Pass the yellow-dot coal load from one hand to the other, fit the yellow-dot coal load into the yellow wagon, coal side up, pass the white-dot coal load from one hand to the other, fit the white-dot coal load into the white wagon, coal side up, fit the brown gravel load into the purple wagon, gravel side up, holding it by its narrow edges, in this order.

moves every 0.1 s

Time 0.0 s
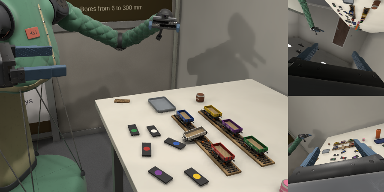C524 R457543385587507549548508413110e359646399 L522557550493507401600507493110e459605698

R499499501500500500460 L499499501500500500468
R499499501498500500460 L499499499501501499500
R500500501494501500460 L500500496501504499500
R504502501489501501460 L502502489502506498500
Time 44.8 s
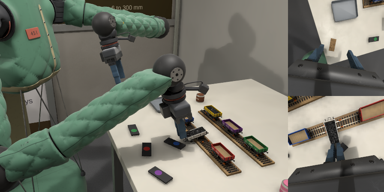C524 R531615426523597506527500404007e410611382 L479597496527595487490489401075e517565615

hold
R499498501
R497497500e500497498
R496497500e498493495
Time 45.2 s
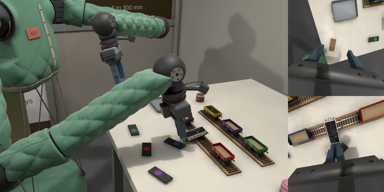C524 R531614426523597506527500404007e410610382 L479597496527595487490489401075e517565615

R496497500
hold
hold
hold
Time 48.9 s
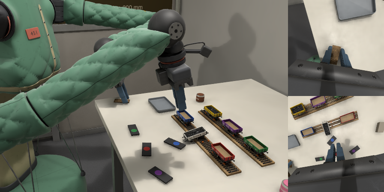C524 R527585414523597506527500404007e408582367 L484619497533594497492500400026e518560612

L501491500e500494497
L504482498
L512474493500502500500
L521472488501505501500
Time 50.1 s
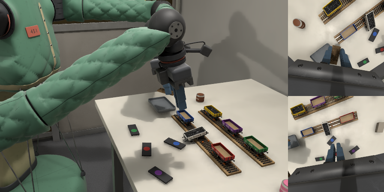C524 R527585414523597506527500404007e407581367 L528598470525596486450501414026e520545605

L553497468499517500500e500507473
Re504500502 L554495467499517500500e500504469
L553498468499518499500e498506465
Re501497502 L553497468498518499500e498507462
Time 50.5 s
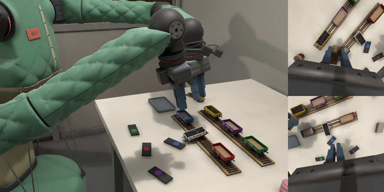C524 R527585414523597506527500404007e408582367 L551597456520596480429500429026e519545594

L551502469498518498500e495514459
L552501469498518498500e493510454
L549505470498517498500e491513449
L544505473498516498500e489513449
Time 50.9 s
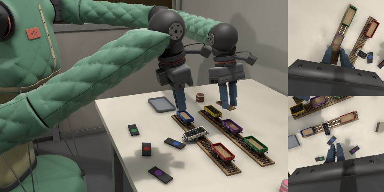C524 R527585414523597506527500404007e408582367 L572599443514595473414499449026e517548578

L535506478498514498500e488512453
L528507483498513498500e487512458
L517507489498509498500e490510466
L509507495499505498500
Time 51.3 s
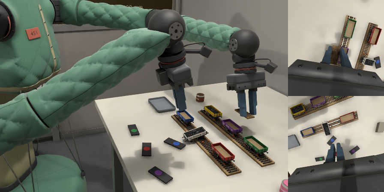C524 R527585414523597506527500404007e408582367 L583602436512594469407499463026e514551565

L503504498
hold
L499498501
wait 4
L499498502
hold
hold
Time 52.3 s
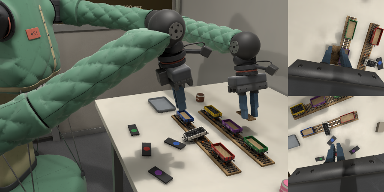C524 R527585414523597506527500404007e408582367 L584603436512594469407500464026e513551564

hold
L495498501499500498500
L490498500498500496500
L485499499496500493500
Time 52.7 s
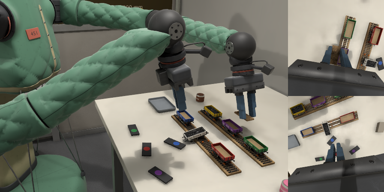C524 R527585414523597506527500404007e408582367 L581603435516593467407503464026e514552566

L482500498495500492500
L482502499495500492500
L484503498496500493500
L488505499
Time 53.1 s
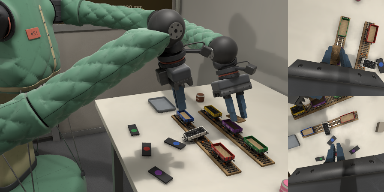C524 R527585414523597506527500404007e408582367 L575605434526589462408511464026e516553574

L492506500
L497505501
L498503502
L498501502
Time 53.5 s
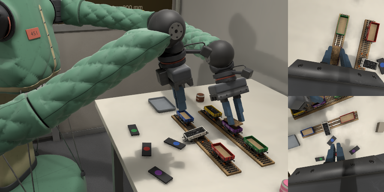C524 R527585414523597506527500404007e408582367 L574607434526589462408511463026e516555575

L498501502
L498500501
L498499501499500500500
L498499501498501502500
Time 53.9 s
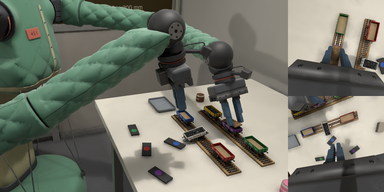C524 R527585414523597506527500404007e408582367 L573608434526588461408511464026e516555576

L499499501497501505500
L500499502497501508500
L499500502497501507500e497509491
L499500502498501505500
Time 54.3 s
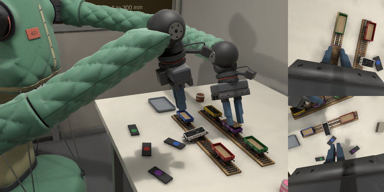C524 R527585414523597506527500404007e408582367 L573609434517589457406501465026e516558576

L499499503500500502500
L499500503504500501500
L499501502507500502500
L499501501507500503500
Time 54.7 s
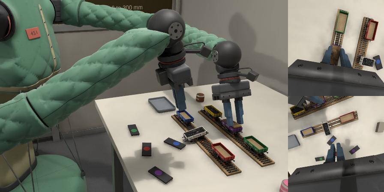C524 R527585414523597506527500404007e407582367 L573609434514592462406500465026e516557573

L499500501506500502500
L500500502505500501500
L499500502505500501500
hold
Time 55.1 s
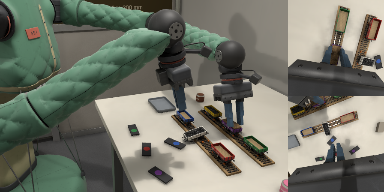C524 R527585414523597506527500404007e408582367 L573610434512594469406500465026e514555568

hold
L499498502
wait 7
L499498501500500500511
hold
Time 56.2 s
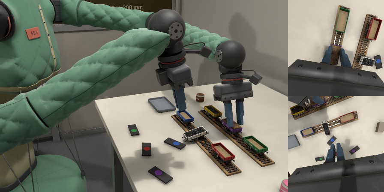C524 R527585414523597506527500404007e408582367 L573610434512594469406500465026e514555568

hold
hold
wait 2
R495498501500500500540 L499492502
R491498501500500500540 L499485504500500500540
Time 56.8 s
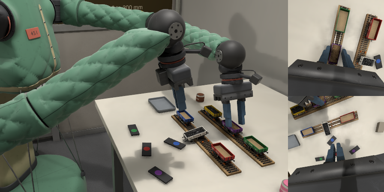C524 R527585414523597506527500404007e407582367 L573609434512594469406500465037e514555568

R486498501500500500540 L497475508500500500540
R482498502500500500540 L494469512500500500540
R477498502500500500540 L491461519500500500540e504485512
R475498502500500500540 L488459524500500500540e505483518
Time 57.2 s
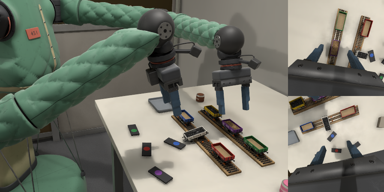C524 R520585414523597506527500404078e401582365 L571598439512594469406500465085e516549574

R475498502500500500532 L488461528500500500524e505485522
R477498501 L488468528
R481498502 L489475525500500501500
R485499502 L491480520
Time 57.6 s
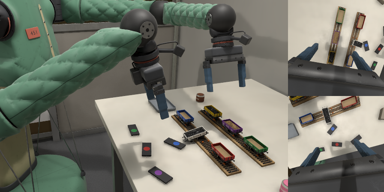C524 R510585414523597506527500404110e393580361 L566584450512594469406501465109e519543587

R489499501 L493486515
R492498500 L494491511
R495498501 L497494507
hold
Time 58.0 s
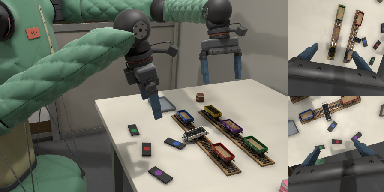C524 R507585414523597506527500404110e390580360 L564580454512594469406500465109e519541592

hold
hold
hold
hold
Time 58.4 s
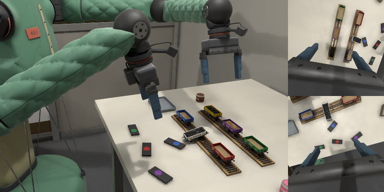C524 R507585415523597506527500404110e390580360 L565580454511594469406500465109e519541592

hold
hold
hold
hold
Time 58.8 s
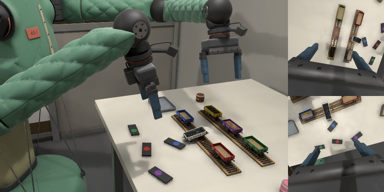C524 R507585415523597506527500404110e390580360 L564580454511594469406500465109e519541592

done
